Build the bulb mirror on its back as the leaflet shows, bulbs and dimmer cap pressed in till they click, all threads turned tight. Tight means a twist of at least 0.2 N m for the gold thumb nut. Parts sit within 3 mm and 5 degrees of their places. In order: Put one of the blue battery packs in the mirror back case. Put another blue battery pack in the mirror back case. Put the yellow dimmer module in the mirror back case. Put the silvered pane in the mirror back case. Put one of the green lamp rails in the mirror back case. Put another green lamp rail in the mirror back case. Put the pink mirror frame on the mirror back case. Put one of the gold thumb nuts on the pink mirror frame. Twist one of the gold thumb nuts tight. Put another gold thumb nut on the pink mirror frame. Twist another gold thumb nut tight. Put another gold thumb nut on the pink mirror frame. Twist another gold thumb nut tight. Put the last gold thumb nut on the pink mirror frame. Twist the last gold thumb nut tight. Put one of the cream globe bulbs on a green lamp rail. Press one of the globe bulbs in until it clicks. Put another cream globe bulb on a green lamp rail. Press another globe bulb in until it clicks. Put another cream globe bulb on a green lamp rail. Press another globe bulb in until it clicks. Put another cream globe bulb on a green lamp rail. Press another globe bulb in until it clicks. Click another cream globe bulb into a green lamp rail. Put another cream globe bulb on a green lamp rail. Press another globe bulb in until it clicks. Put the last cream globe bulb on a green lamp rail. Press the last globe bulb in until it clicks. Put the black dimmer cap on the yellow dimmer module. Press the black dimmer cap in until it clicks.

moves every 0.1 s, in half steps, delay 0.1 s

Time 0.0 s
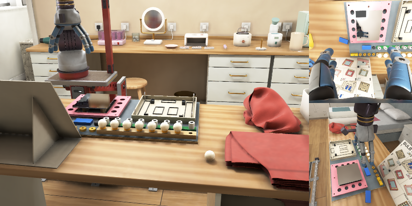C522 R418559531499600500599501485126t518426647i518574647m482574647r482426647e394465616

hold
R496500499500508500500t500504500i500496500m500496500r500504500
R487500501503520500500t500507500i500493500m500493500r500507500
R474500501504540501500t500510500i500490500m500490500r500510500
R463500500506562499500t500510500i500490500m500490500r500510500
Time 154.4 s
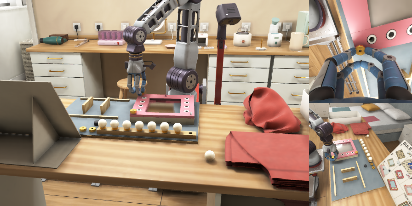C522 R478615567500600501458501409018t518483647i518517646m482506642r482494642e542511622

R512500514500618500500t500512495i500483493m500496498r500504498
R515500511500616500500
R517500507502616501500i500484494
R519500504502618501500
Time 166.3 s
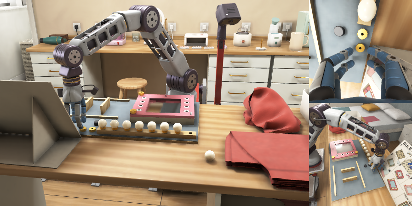C522 R425620496500600500502500400032t518476646i518524647m482525647r482476646e488535564

R500500500
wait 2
R500510500
R500520500
R502522501
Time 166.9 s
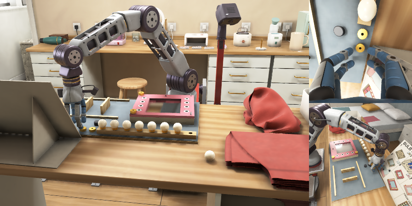C522 R425621496500600500502500400032t518476646i518524647m482525647r482476646e487535564

R502518501
R500510500
hold
R500500500
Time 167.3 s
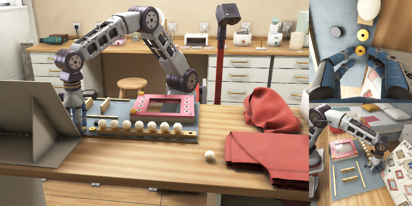C522 R426625496500600500502500400032t518476646i518524647m482525647r482476646e487536563

hold
Rt500501500i500498500m500498500r500501500
R500502500t500504500i500495500m500495500r500504500
Rt500508500i500492500m500491500r500508500
Rt500509501i500495500m500495500r500509501
Rt500504501i500495500m500495500r500504501
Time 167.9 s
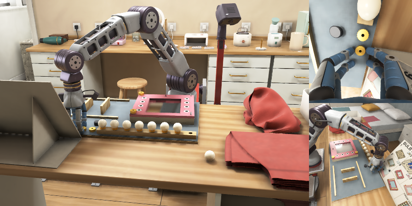C522 R426625496500600500502500400022t518481646i518519647m482519647r482481646e487536563

Rt500498500i500500499m500496500r500504500
Rt500505497i500491497m500492497r500506497
Rt500511495i500484494m500486494r500513494
Rt500516494i500479492m500482492r500517492
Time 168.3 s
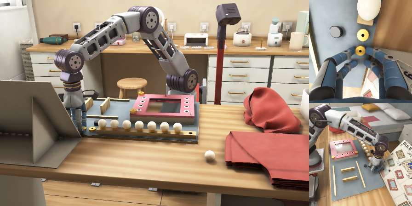C522 R426625496500600500502500400021t518481647i518518646m482514646r482485646e487536563

Rm500487494r500513494
R500496500i500480492
R500478500
R503458500500496500500
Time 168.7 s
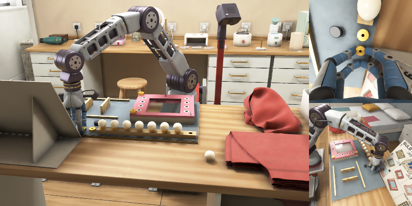C522 R426625496500600500502500400018t519483646i518517646m482505642r482494642e487535564

R517446500500484500500
R539444501500470500500
R564450500500450500500
R584460499500434500500
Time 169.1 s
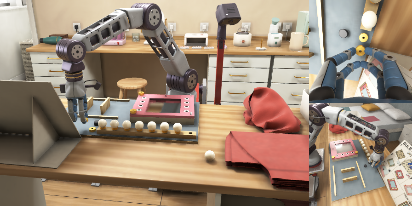C522 R431613496500600500518500402018t519483646i518517646m482505642r482494642e494530567

R593470501500428500500
R598476501500426500500
R602484502500424500500
R603486505500424500500
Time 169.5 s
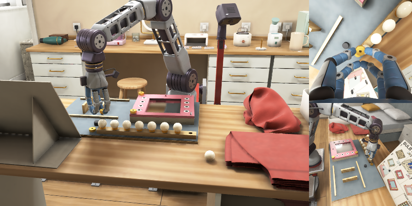C522 R449608496500600500561500421018t519483646i518517646m482505642r482494642e503524572

R603488505501424498500
R603490505501424498500
R604494506501424498500
R605494509500424500500
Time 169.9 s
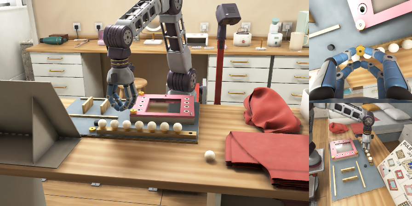C522 R474605497499600500596501473018t519483646i518517646m482505642r482494642e517518580

R605496512500424500500
R604498513501424498500
R603500515501424498500
R604500516501424498500
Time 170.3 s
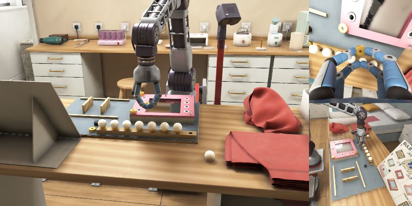C522 R496604499499600501596501530018t519483646i518517646m482505642r482494642e525514587

R603502518501424498500
R600506518501424498500
R599508520498424499500
R596512520498426499500
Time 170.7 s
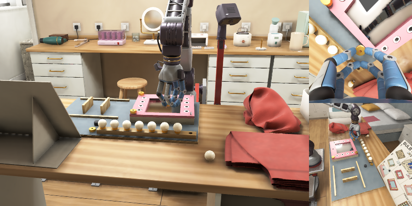C522 R519605503499600501564500577018t519483646i518517646m482505642r482494642e531513593

R583514518501434498500
R567518514501448498500
R540518509501468498500
R516516504500486500500
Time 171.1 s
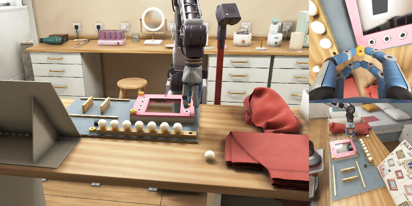C522 R534608506499600501528500596018t519483646i518517646m482505642r482494642e534512595

R504512501
R502506501
hold
hold
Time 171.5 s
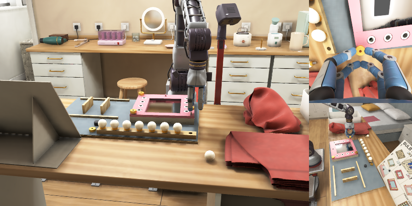C522 R536611507499600501521500598018t519483646i518517646m482505642r482494642e534512594

hold
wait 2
R501504498
R501508498500500497500
R501512498
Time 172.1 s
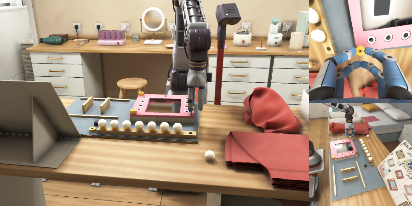C522 R537612507500600500522500598018t519483646i518517646m482505642r482494642e534512594

R500512500
R500512500
R500510500
R500508500
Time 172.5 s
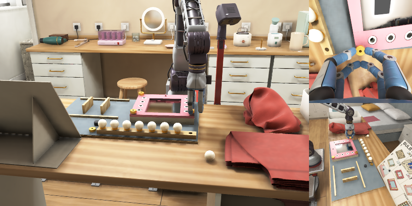C522 R537614507500600500522500598018t519484646i518517646m482505642r482494642e534513593

hold
hold
R500500497500512500500
R499500494500530500500
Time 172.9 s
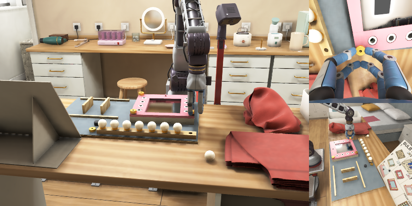C522 R537615507500600500523500597018t519484646i518517646m482505642r482494642e534513593

R495502489500566500500
R491502486500600500500
R488500486502616501500
R484500488502618501500
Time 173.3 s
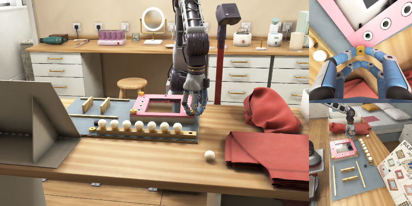C522 R535615504500600501578500562018t518484646i518517646m482505642r482494642e534513590

R483502493500618500500
R481502496500620500500
R480500500500620500500
R482500504500618500500
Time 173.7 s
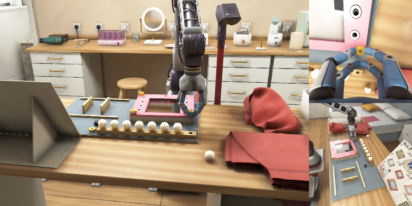C522 R531615503500600501599500489017t518484646i518517646m482505642r482494642e533513589

R484500508500618500500
R485500511500618500500
R488502513500618500500
R493500517502620501500
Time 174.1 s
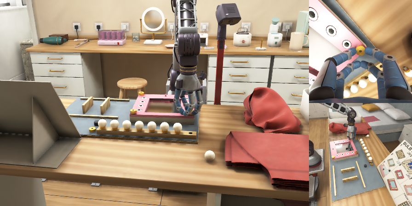C522 R528615505500600500555500417018t519484646i518517646m482505642r482494642e532513591

R496500519502620501500
R499502519500618500500
R504500518500618500500
R509500519502620501500
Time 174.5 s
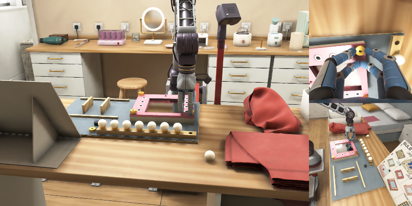C522 R528615509500600500471500404017t519483646i518517646m482505642r482494642e532512595

R511500515502620501500
R513502512500618500500
R517502507500618500500
R519500504500618500500
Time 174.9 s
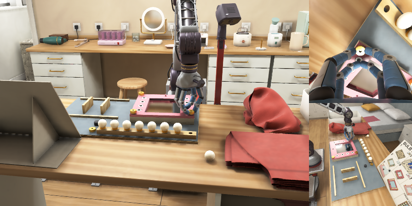C522 R531615512500600500404500472017t518483646i518517646m482505642r482494642e533512598

R519500501500620500500
R518502496500620500500
R517500493501618498500
R515500489501618498500
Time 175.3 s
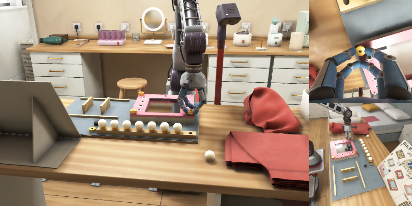C522 R534615512500600500412500547017t518484646i518517646m482505642r482494642e533512598

R512502487500614500500
R508502486500600500500
R504500491500560500500
R502500497500522500500
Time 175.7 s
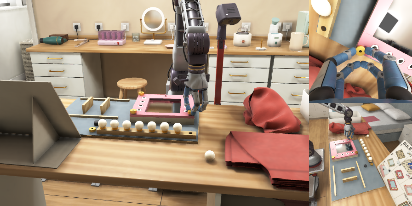C522 R536615509500600500469500595017t518484646i518517646m482505642r482494642e534512595

hold
hold
R500502500500494500500t500511496i500485495m500494498r500506498
R499502502500482500500t500504499i500495499m500498499r500502499
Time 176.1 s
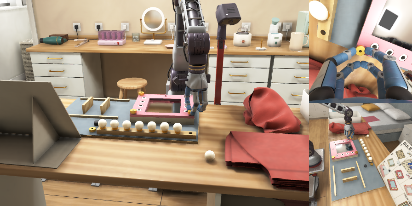C522 R537615509500600500473500596017t518484646i518517646m482505642r482494642e534512595

R497500508500444500500t500499500i500501500m500501500r500499500
R492500514500406500500
R488502513500388500500t500499500m500501500r500499500
R485500511500384500500t500499500i500500499m500501500r500499500
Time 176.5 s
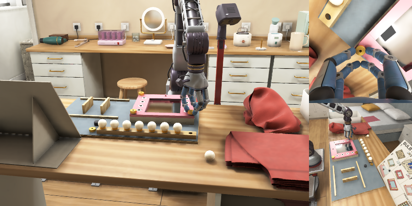C522 R536615511500600500430500572022t519482647i518519647m482507643r482492643e534512597

R484500508500384500500t500497500i500502500m500503500r500497500
R482500504500384500500t500496499i500503499m500504500r500497500
R482500502500384500500t500497499i500503500m500503500r500497500
R482498497500384500500t500499500i500501500m500508502r500493502
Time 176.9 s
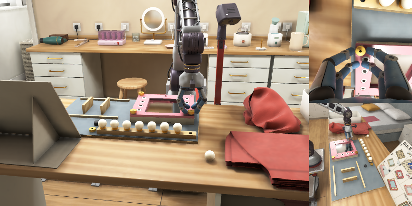C522 R532615512500600500400500494027t519478646i518521646m482510643r482490643e533512598

R483498493500384500500m500509503r500491503
R484500488500384500500m500509503r500491503
R488500486500384500500m500506502r500494502
R490500483500384500500m500504501
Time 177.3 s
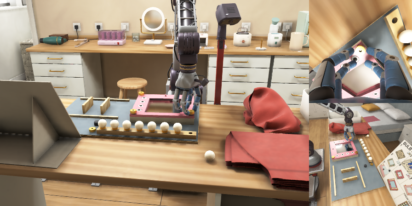C522 R528615511500600500440500420028t519478646i518522646m482519646r482481646e533512597

R494500481500384500500r500498501
R498500482500384500500
R503500482500384500500
R507500483498384499500
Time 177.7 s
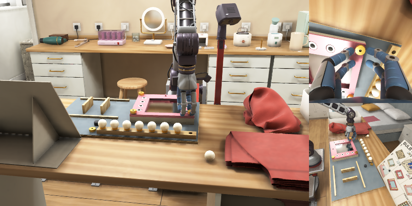C522 R527615507500600501521501402028t519478647i518522646m482521646r482479647e532513593

R511500485498384499500
R512498487499384502500
R515500489499384502500
R517500493500384500500
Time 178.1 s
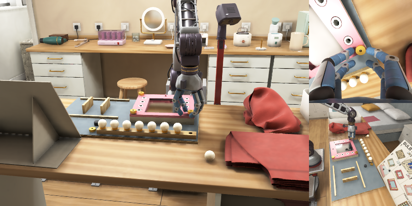C522 R530614504499600500588501453028t519478647i518522646m482521646r482478647e533513590

R518500498500384500500
R519500501500384500500
R518500506500384500500
R516500509500386500500
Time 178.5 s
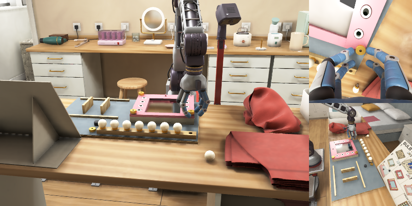C522 R534615503499600500593500536028t519478647i518522646m482521646r482478647e533513590

R513500512500390500500
R509500511500402500500
R505498506500440500500
hold
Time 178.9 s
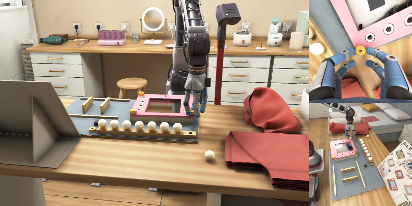C522 R536615506499600500543500590028t519478647i518522646m482521646r482478647e534513592

R500500500
hold
Rt500502500i500499500m500499500r500502500
R502500501t500505500i500496500m500496500r500506500
R502500501500502500500
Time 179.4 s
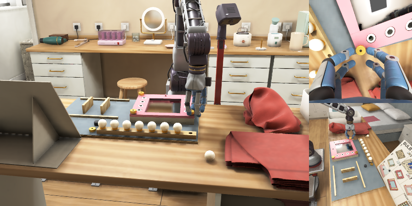C522 R536614506499600500540500591025t519480647i518521646m482520646r482480647e534513592

R500500500500508500500t500505500i500496500m500496500r500505500
R498502499500520500500t500499500i500501500m500496500
R495502494500556500500t500504499i500495499m500496499r500505498
R489500487501594498500t500509496i500488496m500490496r500512495
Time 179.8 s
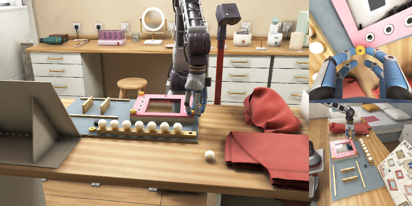C522 R536615505499600500558500581023t518480647i518519647m482516646r482485647e534513592

R487500488501612498500t500515494i500480492m500484493r500518492
R484500491500616500500t500514494i500481492r500515493
R482500494500616500500t500514495i500481492m500490496r500510496
R481500499500616500500
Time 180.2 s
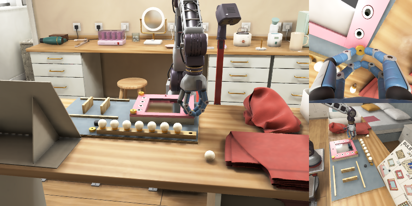C522 R533615503500600500598500521018t518483646i518517646m482507642r482496642e533513590

R480500503502616501500
R481500506502616501500
R483500510500614500500
R486500512500614500500
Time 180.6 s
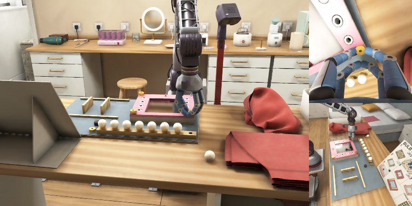C522 R529615504500600500573500432018t518484646i518517646m482507643r482496643e532513591

R489500515500616500500
R493498517500616500500
R496500519500616500500t500513495i500482493m500493497r500507496
R500500520502616501500
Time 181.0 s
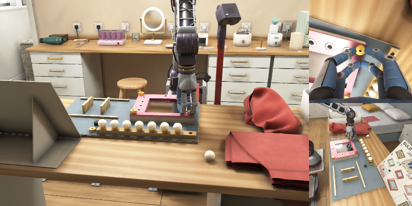C522 R527615508500600500496500400018t518483646i518517646m482507643r482496643e532512594

R504498518502616501500t500512495i500483494r500507497
R508500516500616500500
R512500514500616500500i500483493
R515500513500616500500t500513495
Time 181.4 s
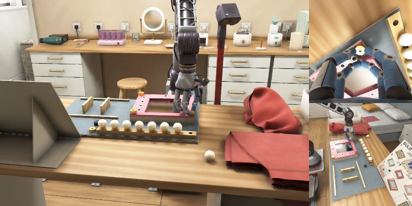C522 R529615511500600500422500438018t518483646i518517646m482507643r482496643e533512597

R516500509500614500500
R518500506500614500500
R519500501500616500500
R520500497500616500500
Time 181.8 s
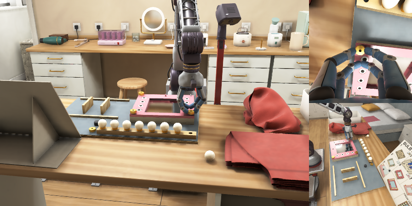C522 R532615513500600500400500508018t518483647i518517646m482507643r482496643e533512598

R517500493501616498500
R515500489501616498500
R511500488502610501500
R508500489502596501500
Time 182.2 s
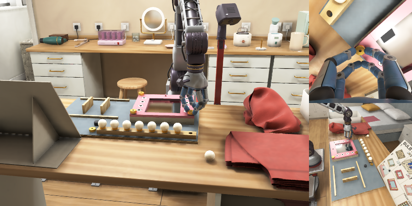C522 R536615511500600500440500580018t518483647i518517646m482507643r482496643e534512597

R504500491500560500500
hold
R500500500500504500500t500511496i499486495m500496498r500504498
Rt500507497i499492497m500501500r500499500
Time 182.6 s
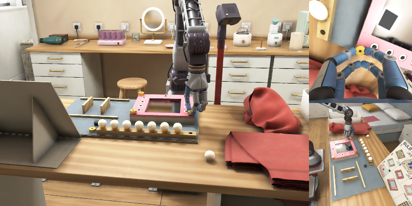C522 R537615509500600500473499596018t518483647i518517646m482508643r482495643e534512595

Rt500506498i499494498m500502501r500497501
R502500501500498500500t500505498m500501500r500499500
R500500503500494500500t500502500i500498500m500499500r500501500
R499500504500482500500t501500500i500499500
R496500509500444500500t500499500i500501500m500500499r500501500
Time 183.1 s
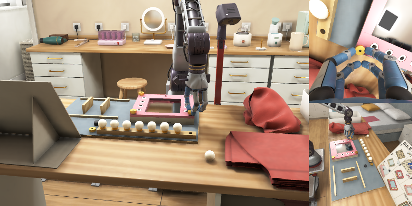C522 R537615509500600500467500594020t518481647i518518646m482509643r482494643e534512595

R491500513500406500500m500501500r500500499
R488500513500388500500i500501500r500499500
R485500511500384500500t500498499i500503499m500503500r500497500
R481500509500382500500t500497499i500504499m500504500r500496500
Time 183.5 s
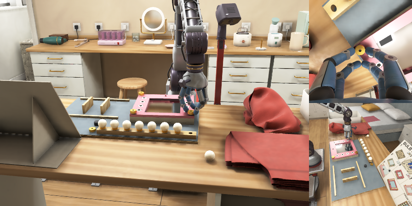C522 R534615512500600500411500545023t518480647i518519646m482510643r482493643e534512598

R480500503500382500500t500497500i500503500
R481500499500382500500i500501500m500505501r500494501
R482500494500382500500t500501500m500506502r500490502
R481500492500382500500t500501500i500500501m500507503r500490503
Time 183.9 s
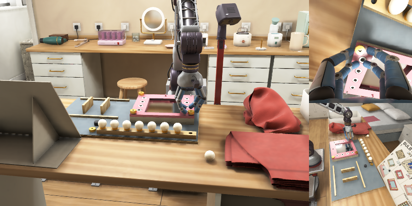C522 R530615512500600500408500460029t518477647i518522646m482515644r482487644e533512598

R485500487500382500500m500506502r500492502
R489500485500384500500
R493500483500384500500m500502501r500497501
R496500482500382500500
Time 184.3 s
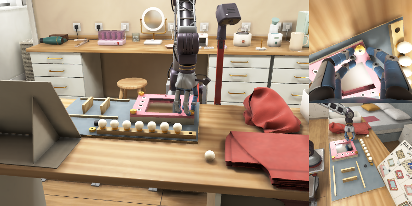C522 R527615509500600501471500404028t518478647i518522647m482521646r482479646e532512595

R498500482500382500500
R504500481500382500500m500501500
R508500481500382500500
R512500484498382499500
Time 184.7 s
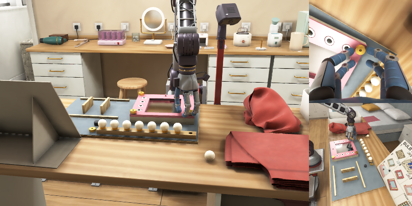C522 R528615506500600501546501411028t518478647i518522647m482522647r482478647e532513592

R514500488498384499500
R516500492500384500500
R519500494500382500500
R520500500500382500500
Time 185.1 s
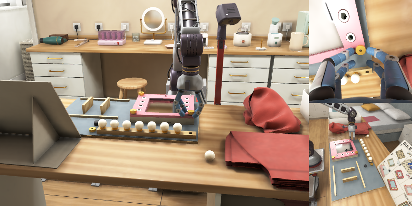C522 R531615503500600501598500478028t518478647i518522647m482522647r482478647e533513590

R519500504500382500500
R519500508500382500500
R516502512500384500500
R512500514498390499500
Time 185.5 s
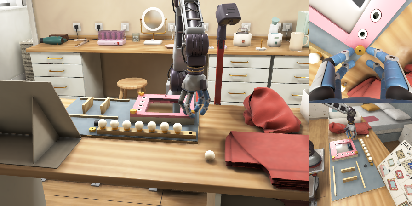C522 R535615504500600501579500561028t518478647i518522647m482522647r482478647e534513590

R509500511498402499500
R504498508500440500500
hold
R500500500500496500500
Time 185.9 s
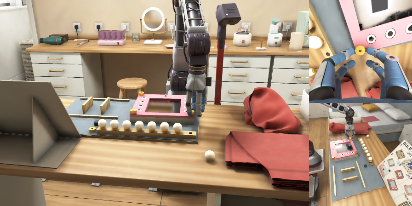C522 R536615506500600501533500594028t518478647i518522647m482522647r482478647e534513592

hold
hold
R500500500500502500500t500502500i500498500m500498500r500502500
R500500500500504500500t500505500i500494500m500495500r500505500
